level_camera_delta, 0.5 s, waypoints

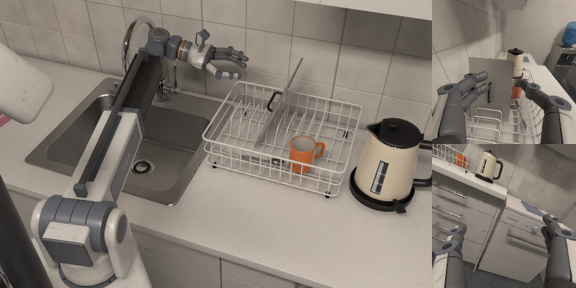R 428 1034 199, 35 7 93, 85 -43 -29, 126, tips 0 -75 146, 12 74 147, -12 74 147. L 47 737 1141, 94 21 -27, -28 2 -96, 53, tips 0 36 145, 12 -35 147, -12 -34 146. Camera 1028, -2 67 74, 100 3 0

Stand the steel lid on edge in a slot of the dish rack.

done
